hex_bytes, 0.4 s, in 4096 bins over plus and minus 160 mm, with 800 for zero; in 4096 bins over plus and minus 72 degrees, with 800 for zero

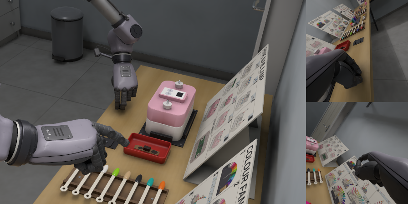R -52 467 526, 44 88 20, 79 -48 37, 0, tips 32 78 95, 26 110 122, 5 41 64, -11 37 59, -27 36 54. L -44 745 1155, 0 100 0, -22 0 97, 6, tips 15 -35 124, 21 -55 125, 5 -57 125, -12 -41 59, -27 -38 54. Base. Camera 759, 5 53 85, 100 -10 0

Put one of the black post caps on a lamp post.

800800800800800800FFF80080080080080080080080080080080080080080080077A75C6187FF8017E5FFF8008008008008008008008008007FF7FC7F47FF7F37E6800800800
